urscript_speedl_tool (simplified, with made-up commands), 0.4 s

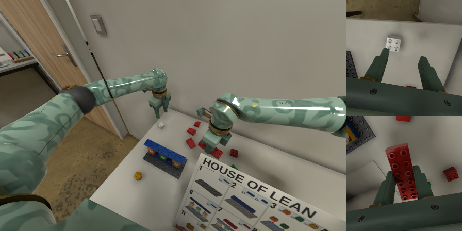R 150 425 237, 1 100 0, 68 0 74, 31. L -64 449 460, 1 100 1, 63 -1 78, 52. Base. Camera 1302, 0 71 70, 100 0 0

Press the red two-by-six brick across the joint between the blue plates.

right: speedl(in_tool([0.173, -0.149, -0.031, 0.00, 0.00, -0.32]), a=5)
right: rq_move(207)
left: speedl(in_tool([0.000, 0.000, 0.000, 0.00, 0.00, 0.00]), a=5)
left: rq_move(135)
set_base([0.000, 0.000, 0.000])
